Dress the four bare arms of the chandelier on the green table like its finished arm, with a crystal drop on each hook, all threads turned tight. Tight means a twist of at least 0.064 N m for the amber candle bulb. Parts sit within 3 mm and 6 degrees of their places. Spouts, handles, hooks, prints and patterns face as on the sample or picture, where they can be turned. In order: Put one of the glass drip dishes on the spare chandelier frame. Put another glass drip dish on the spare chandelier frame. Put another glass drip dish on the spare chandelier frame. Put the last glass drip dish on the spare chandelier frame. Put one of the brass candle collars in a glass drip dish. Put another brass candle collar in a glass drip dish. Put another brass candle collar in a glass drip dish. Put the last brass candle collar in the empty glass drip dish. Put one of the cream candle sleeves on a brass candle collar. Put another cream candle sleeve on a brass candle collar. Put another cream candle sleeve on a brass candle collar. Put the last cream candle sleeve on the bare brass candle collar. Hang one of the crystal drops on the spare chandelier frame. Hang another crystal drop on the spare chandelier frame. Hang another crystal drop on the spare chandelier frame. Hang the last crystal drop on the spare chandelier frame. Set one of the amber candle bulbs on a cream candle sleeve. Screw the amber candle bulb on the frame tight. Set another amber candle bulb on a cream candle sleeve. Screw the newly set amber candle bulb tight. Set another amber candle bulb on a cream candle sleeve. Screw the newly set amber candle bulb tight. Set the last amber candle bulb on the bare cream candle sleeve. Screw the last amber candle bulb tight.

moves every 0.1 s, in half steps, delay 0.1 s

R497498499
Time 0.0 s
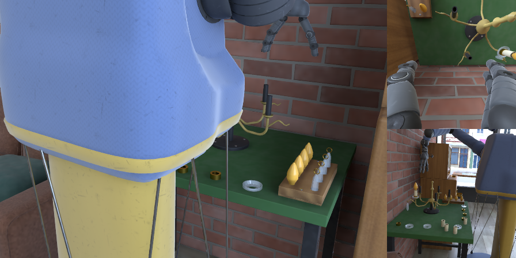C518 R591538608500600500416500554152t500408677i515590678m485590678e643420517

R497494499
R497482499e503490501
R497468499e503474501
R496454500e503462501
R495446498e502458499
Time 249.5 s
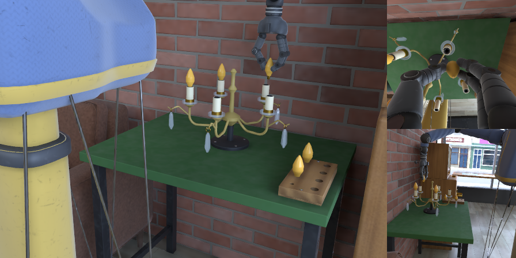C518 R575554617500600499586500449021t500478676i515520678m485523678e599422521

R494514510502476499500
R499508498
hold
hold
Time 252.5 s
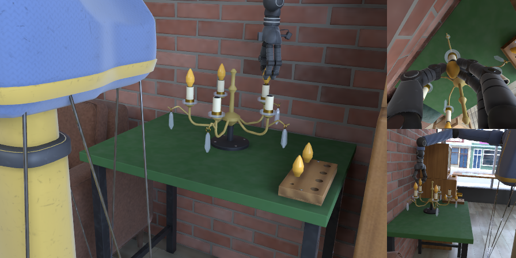C518 R576563623500600500511500401021t500478676i515520678m485523677e600438525

R500502496500604500500e511538491
R500502496500602500500
R497502495499600498500
R497502495499600498500e505532497
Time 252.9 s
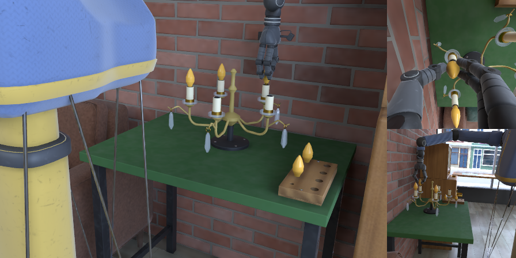C518 R576563623500600500440500420021t500478676i515520678m485523677e602444522

R497502495500602500500
R495502496500602500500
R495502496500600500500e503532498
R495502496500600500500
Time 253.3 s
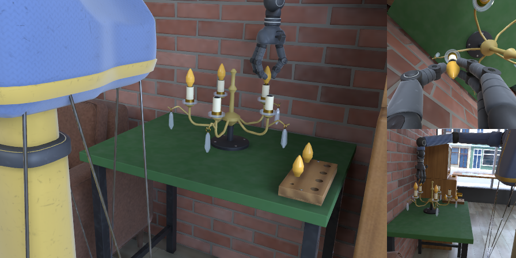C518 R576563622500600501402500480021t500478676i515520678m485523677e604450521

R494502497500600500500
R494502497500600500500
R494502497498600501500
R494502497498602501500
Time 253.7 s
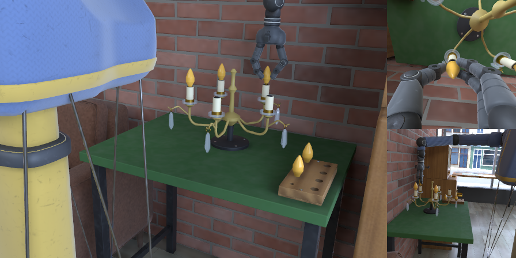C518 R576563622500600501413500550021t500478676i515520678m485523677e605456520

R493502499499602498500
R493502499499598498500
R493502499500594500500
R494502501500594500500e498478508
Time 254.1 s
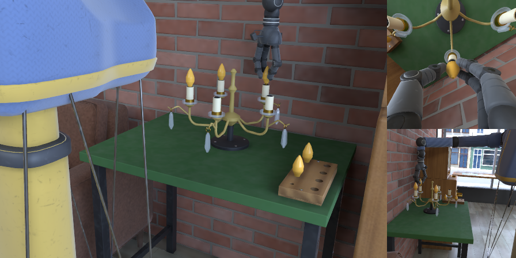C518 R575563622500600500468500595021t500478676i515520677m485523677e605461520

R494502501500596500500
R494500501500596500500e498498505
R496500500500584500500
R496502500500568500500
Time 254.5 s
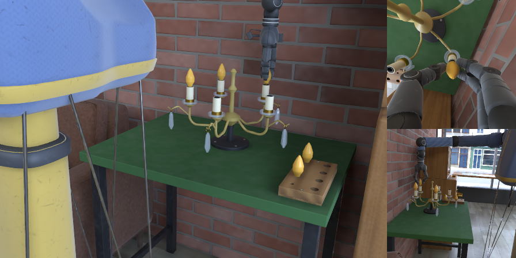C518 R575564622500600500536500593021t500478676i515520677m485523677e605459520

R496502500500540500500e495466507
hold
hold
R497500499
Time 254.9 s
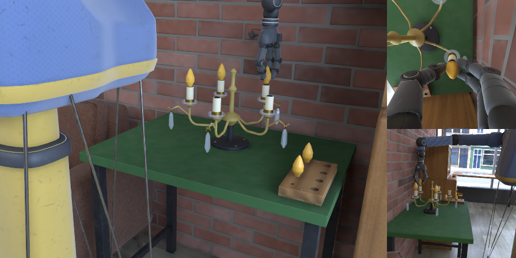C518 R575564622500600500563500578021t500478676i515520677m485523677e604455521

R497498499500500500500
hold
R497498499
hold
R497496499
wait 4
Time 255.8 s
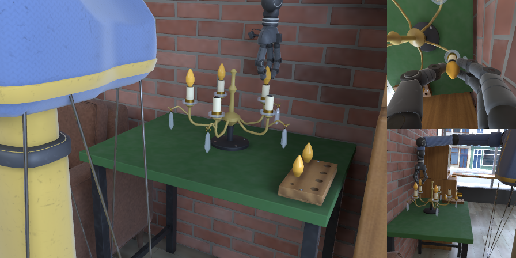C518 R575564622500600500563500577021t500478676i515520677m485523677e604455521

R497498499t500504499i500497499m500497500e498496504
R497500499500496500500t500501500i500499500m500499500e498490504
R496500498500486500500t500498500i500502500m500502500e498490504
R496500498500474500500t500497500i500503500m500503500
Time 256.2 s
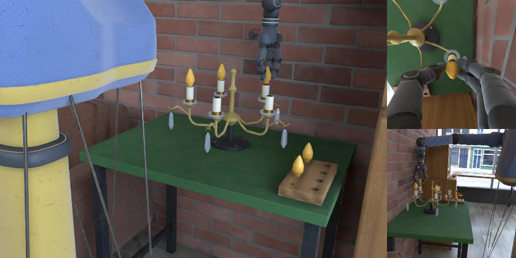C518 R575564622500600500561500579022t500477676i515520678m485524678e604453521

R498500497500452500500t500496500i500504500m500504500
R498500497500430500500t500496500i500504500m500504500
R499496498500414500500m500502500e496480505
R499496498500406500500i500503500m500499500
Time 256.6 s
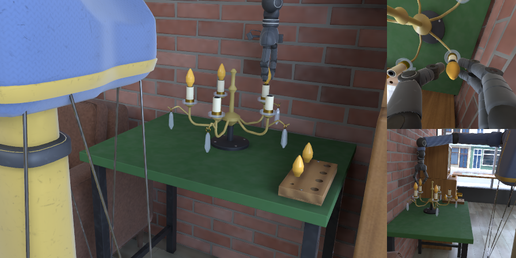C518 R575564622500600500526500597031t500473676i515525678m485528678e604451521

R498496497500402500500t500498500i500503500m500499500
R500498496500402500500e494476506
R502496499500400500500
R500496500500398500500
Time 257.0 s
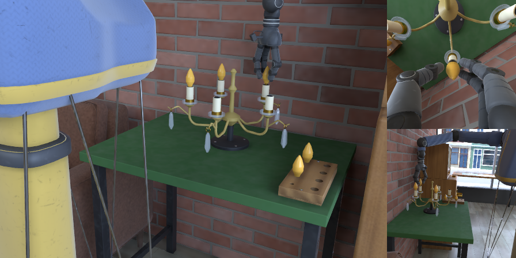C518 R575564621500600500456500590034t500471676i515528678m485528678e603445522

R500496500500398500500e492474507
R500498500500398500500
R500496500500398500500e488472511
R498496501500398500500
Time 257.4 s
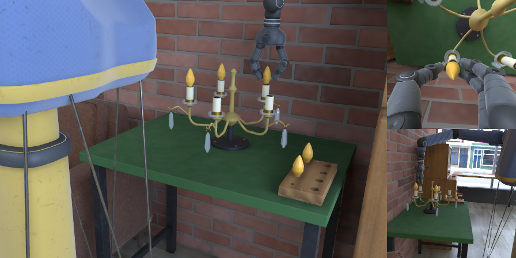C518 R576564622500600500407500536034t500471676i515528678m485528678e601439523

R498496501500396500500e484470516
R499498503500398500500
R499496503500398500500
R497496502502398499500m500501500e483470514
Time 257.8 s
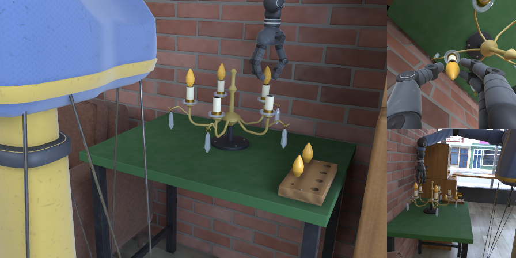C518 R576564622500600500407500462034t500471676i515528678m485528678e598432526

R497496502503396501500
R497496502500396500500
R497496502500396500500e475468521
R495496503500394500500
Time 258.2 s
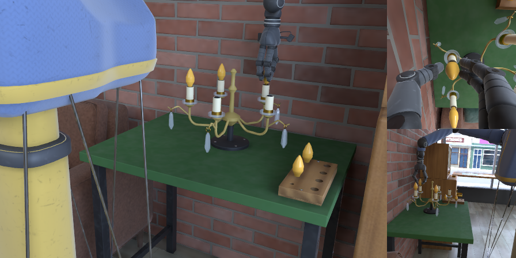C518 R576564623500600500459500409035t500471676i515528678m485528678e594425528

R494496501500392500500
R494496501500392500500e471468521
R494496501501392502500
R493496499501392502500
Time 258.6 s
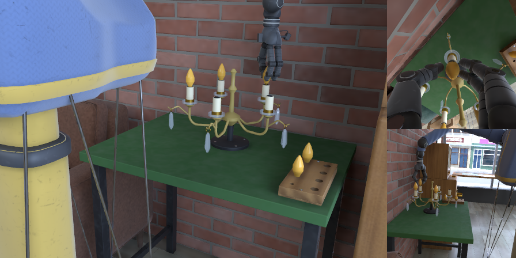C518 R576564623500600500536500407035t500471676i515528678m485528678e588416532

R494498497500392500500e468466520
R494496497502396499500
R495496498502414499500e488494511
R495496498500436500500e511518499
